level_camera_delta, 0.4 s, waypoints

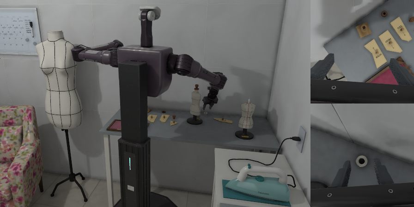R 427 746 1970, -12 87 47, 97 0 24, 45. L -193 498 1973, 29 92 25, 62 1 -78, 110. Base. Camera 816, 0 34 94, 100 0 0

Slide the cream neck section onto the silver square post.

R497507503500500500499 L500500499500500500500 B500500500
